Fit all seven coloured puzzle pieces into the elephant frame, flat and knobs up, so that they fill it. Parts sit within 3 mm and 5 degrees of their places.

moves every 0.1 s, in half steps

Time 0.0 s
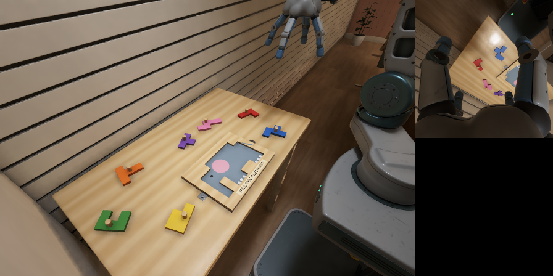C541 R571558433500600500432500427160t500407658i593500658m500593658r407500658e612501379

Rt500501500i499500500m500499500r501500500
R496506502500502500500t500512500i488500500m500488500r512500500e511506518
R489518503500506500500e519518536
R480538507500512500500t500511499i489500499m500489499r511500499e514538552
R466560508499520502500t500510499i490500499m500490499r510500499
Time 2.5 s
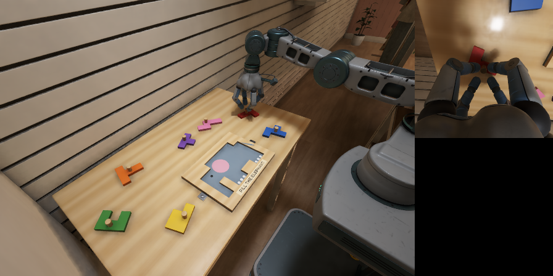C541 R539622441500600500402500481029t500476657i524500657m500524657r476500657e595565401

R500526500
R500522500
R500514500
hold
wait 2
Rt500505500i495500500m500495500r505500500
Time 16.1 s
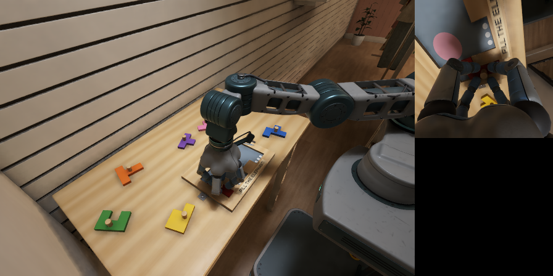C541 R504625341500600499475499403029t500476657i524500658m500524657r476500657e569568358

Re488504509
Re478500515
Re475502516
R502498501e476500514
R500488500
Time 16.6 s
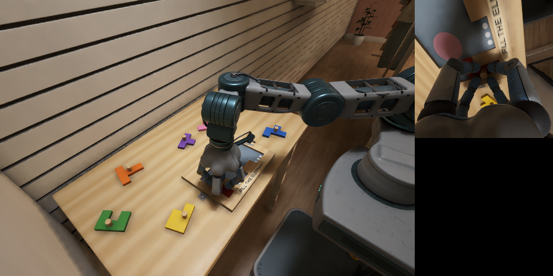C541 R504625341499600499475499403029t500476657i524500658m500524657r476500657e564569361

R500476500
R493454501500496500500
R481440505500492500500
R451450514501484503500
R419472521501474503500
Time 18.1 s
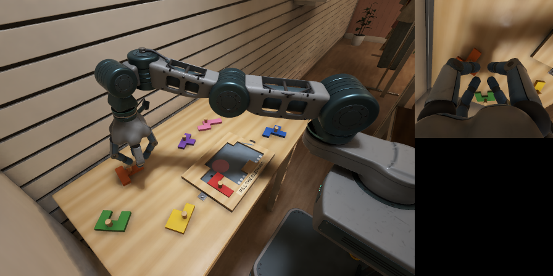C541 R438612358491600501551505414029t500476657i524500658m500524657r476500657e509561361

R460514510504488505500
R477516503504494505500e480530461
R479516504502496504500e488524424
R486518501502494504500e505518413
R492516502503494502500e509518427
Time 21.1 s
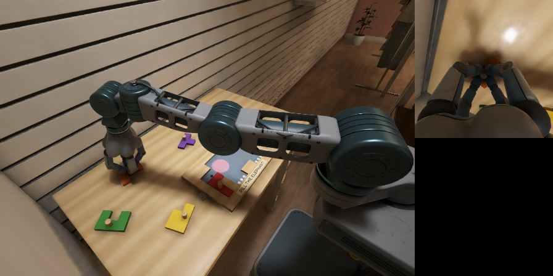C541 R429626360487599502560509421013t500485658i515500658m500517658r483500658e506570339

Rt500505498i493500497m500493497r505500498
Rt500512494i484500491m500483491r514500492
Rt500515492i479500488m500479489r518500489
hold
R500492500t500513493i481500489
R500476500e500472496
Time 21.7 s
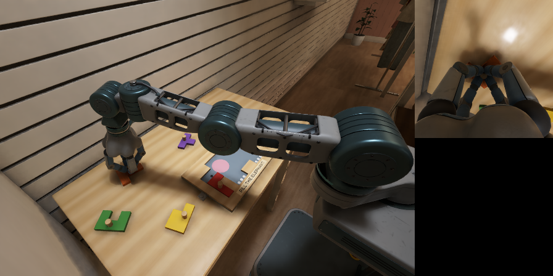C541 R429625360488599502560509421010t500486657i514500657m500515657r485500657e506570339

R500460500
R500448500e503446499
R499454502e502450501
R500472500e499462502
R500490500
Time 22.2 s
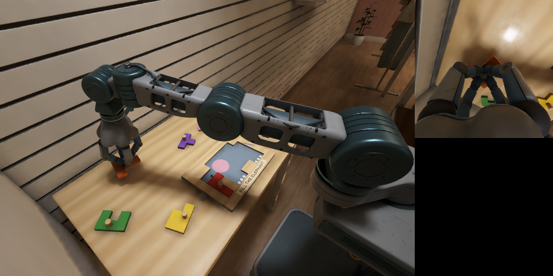C541 R429615360487599502560509421010t500486657i514500657m500515657r485500657e506558339

R500496500
hold
hold
hold
Re504490498
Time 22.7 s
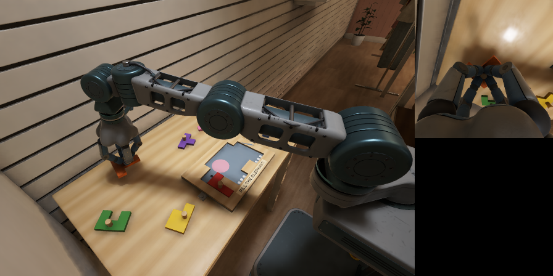C541 R429615360487599502560509421010t500486657i514500657m500515657r485500657e506558339

Re500470500
Re502460501
Ri480500488m500479488r519500488e502454505
Rt500514492i479500487m500478487r520500487e504454509
Ri478500486m500477486r522500486e503462511
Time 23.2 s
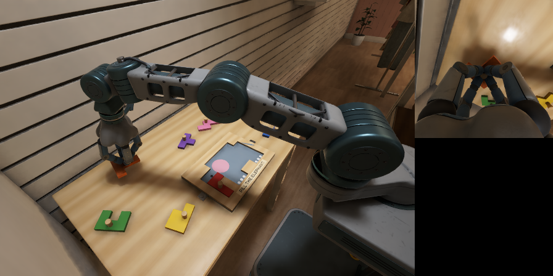C541 R429615360488599502560509421010t500487657i514500657m500515657r485500657e506548339

Rt500513493i480500488m500479488r519500488e503468515
Rt500511494i482500490m500480489r518500490e504474518
Re504480521
R504496500500504500500
R512488500498514499500e508476509
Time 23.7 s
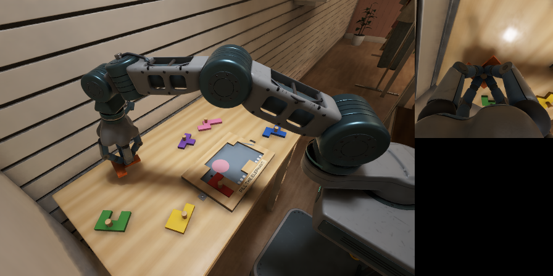C541 R429615360488599503558509419010t500486657i514500657m500515657r485500657e507542343

R523482497496528500500
R544486500492552498500t500512494i481501489
R562492496491572495500t500514493i479501487m500477487r521501487
R573496493491586495500t500516491i476501485m500475484r524501485
R577498493494592494500t500517491i475501484m500473483r525501484
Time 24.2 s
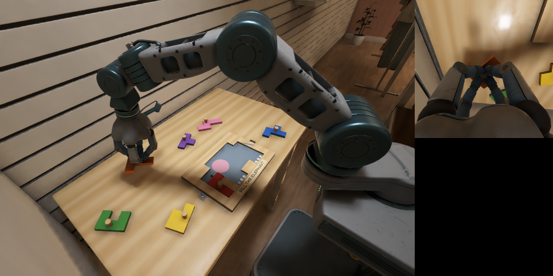C541 R443612359491600502503503400009t500487657i513500657m500515657r485500657e515527342

R579498494494594494500
R579500494494594494500e540460474
R578500496494596494500
R580500492495596493500
R579498494498596492500
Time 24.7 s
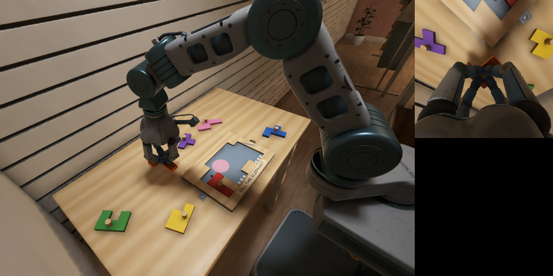C541 R465612358498600502426500433009t500487657i513500657m500515657r485500657e526516336

R578498496499594493500
R579500494501594494500
R579500494501596494500
R579500494503596495500
R576500495503594495500
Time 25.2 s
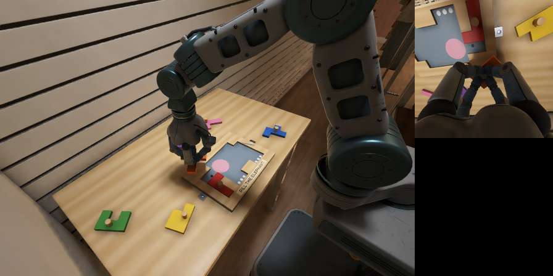C541 R486612356504600503401504514009t500487657i513500657m500515657r485500657e537509330

R572500495504588493500e533488475
R562504496506576494500
R544516495505554496500
R526528499502532497500
R512538500501514498500
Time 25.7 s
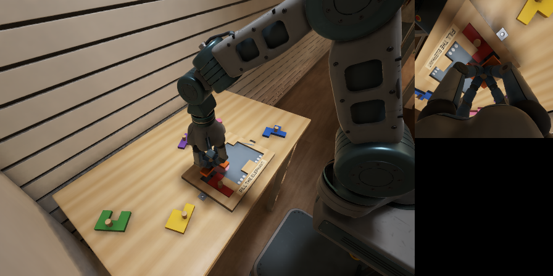C541 R498616355509600503421506561009t500487657i513500657m500515657r485500657e543507326

R503536499
R500522500
R499510502
hold
hold
hold
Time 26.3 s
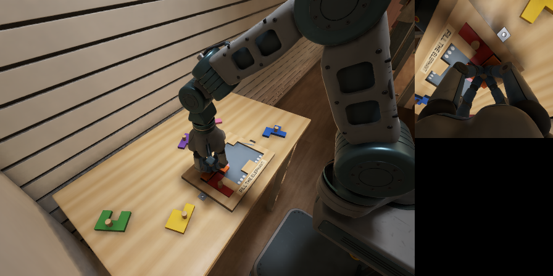C541 R498621355509600503422505562009t500487657i513500657m500515657r485500657e540509327

R502500501499500502500
R502502501498500503500
R500506500
R500508500497500501500
R500510500
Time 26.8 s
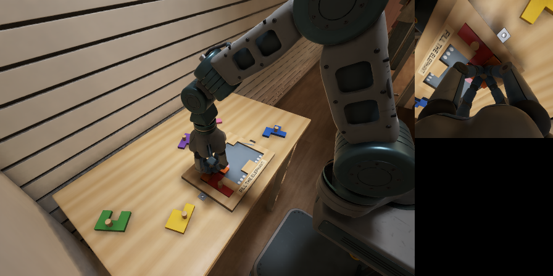C541 R498622355508600501421505562009t500487657i513500657m500515657r485500657e540509328

R500510500
R498510499
R497508498
R498506499t500516491i475501484r525501484
R500504500
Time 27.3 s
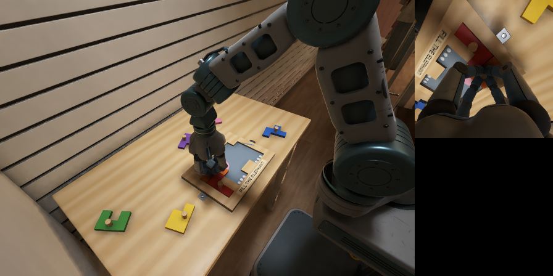C541 R498625355508600501421505562009t500487657i513500657m500515657r485500657e539510329

Ri475501484r525501484
Ri475501484r525501484
Ri475501484r525501483
Ri475501484r525501483
Ri475501484r525501484
Rt500508496i487501493m500486493r513501493
Rt500499500i499500500m500499500r500500501
R500502500t500498500i502500500m500502500r498500500
Rt500496500i504500500m500504500r496500500
Rt500491499i509500499m500508499r492500499
Rt500491500i510500500m500509500r490500500
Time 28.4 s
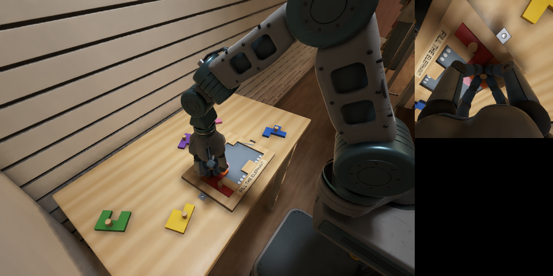C541 R498625355508600501421505562019t500482657i518500657m500519657r480500657e538510329

Rt500494500i507500500m500505500r495500500
Ri503500500
R500492500r501500500
R500480500
R499462497
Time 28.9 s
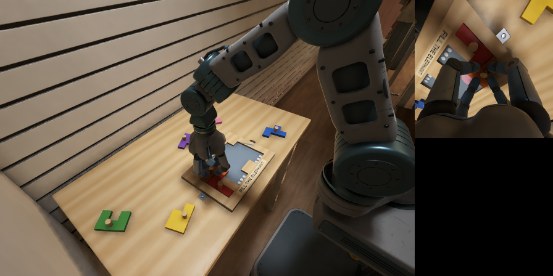C541 R498623355508600501421505562030t500476657i524500657m500525658r475500657e539509328

R494444490502502501500
R486446472501504503500
R474464444500508504500
R462482421498510503500
R451494403500512504500
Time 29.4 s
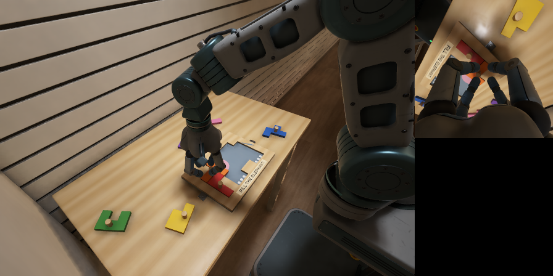C541 R492612344505600501425503566030t500476657i524500657m500525657r475500657e544506321

R448498397500514504500
R450500398499514506500
R458514412499512506500
R468538434497510505500
R480546459498506503500e472524480
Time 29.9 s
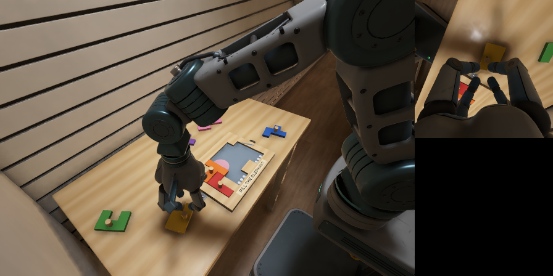C541 R480616320501600500433500574030t500476657i524500657m500524657r476500657e539510311

R489536482
R498518495
hold
hold
hold
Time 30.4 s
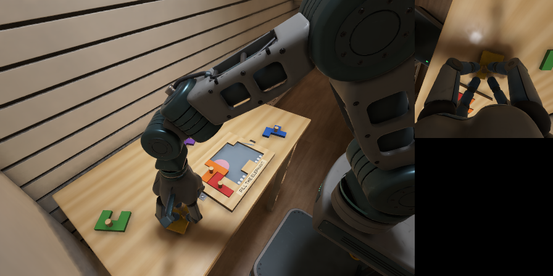C541 R479621318500600500433500575030t500476657i524500657m500524657r476500657e536512309

hold
R499512502
R500524500
R500526500
R502520501
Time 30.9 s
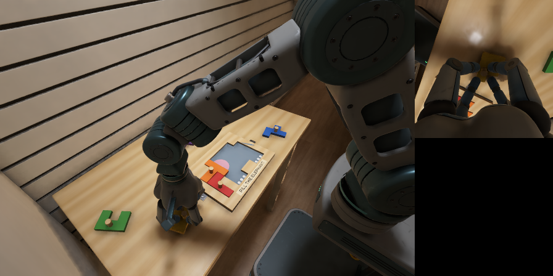C541 R479624318500600500433500575030t500476657i524500657m500524657r476500657e534513310

R502512501
R500504500
hold
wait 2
Rt500504500i496500500m500495500r504500500
hold
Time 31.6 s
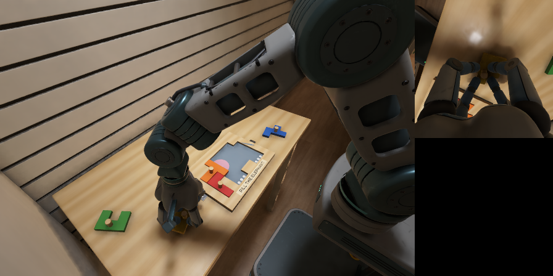C541 R479626318500600500433500575028t500476657i524500657m500524658r476500657e533514310

Rt500504500i496500500m500495500
Rt500504500i496500500m500495500r504500500
Rt500504500i496500500m500495500
Rt500504501i496500501m500495500r504500501
Rt500504500i496500500m500495499r504500500
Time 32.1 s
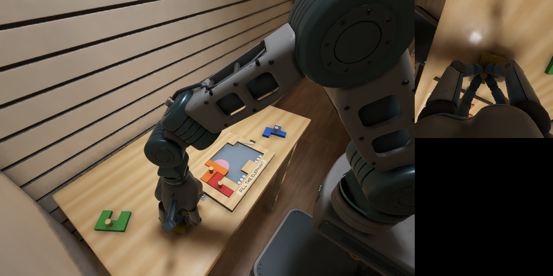C541 R479626318500600500433500575014t500483657i518500657m500516658r482500657e533514310

Rt500505500i495500500m500497500r504500500
Rt500500499i494500500m500500499r505500500
Rt500502499i498500499m500498499r501500500
Rt500508496i489500494m500487494r510500495
Rt500515493i479500487m500478488r520500488
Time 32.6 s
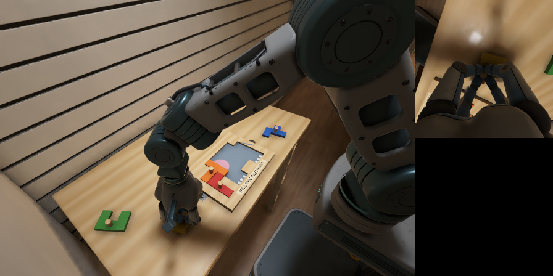C541 R479626318500600500433500575012t500484658i515500658m500515658r484500658e533514310

Rt500519490i473500483m500472483r526500483
Rt500518490i474500483
R500492500
R500476500
R500460500t500517490
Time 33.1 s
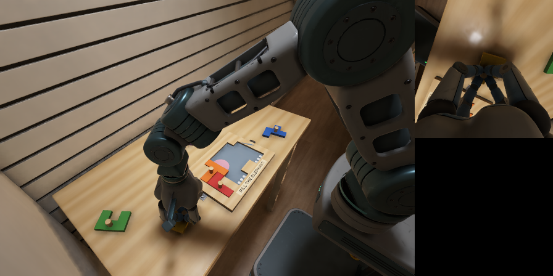C541 R479624318500600500433500575009t500486657i514500657m500514657r486500657e535513310

R500450500
R500456500
R500472500
R500488500
hold
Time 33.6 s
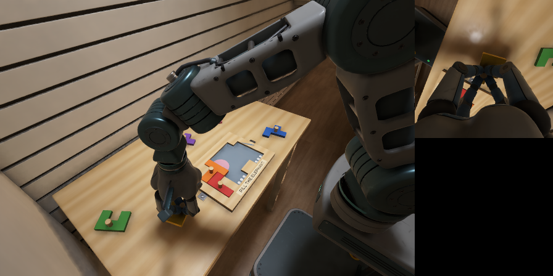C541 R479615318500600500433500575009t500486657i514500657m500514657r486500657e539510309

hold
hold
R509492512500492500500
R525484525500478500500
R547484547500460500500
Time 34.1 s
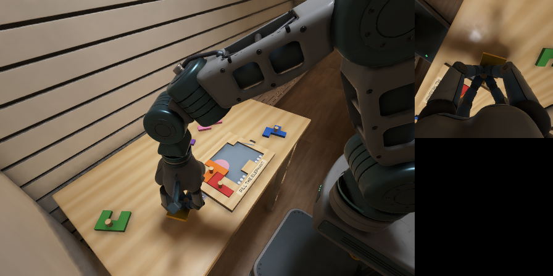C541 R482613321500600500426500567009t500486657i514500657m500514657r486500657e541509310

R562490565500442500500
R575496579500430500500
R583498586500424500500
R586500588500422500500
R586500588500420500500e544486527
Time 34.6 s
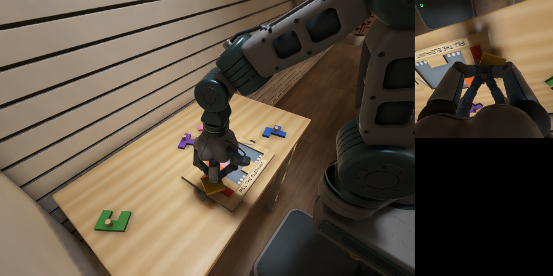C541 R503612343498600499400499507009t500486657i514500657m500514657r486500657e554502318

R580500582500424500500e537490523
R572502573500434500500
R554514556501452498500
R533526535501468498500
R516536516501484498500
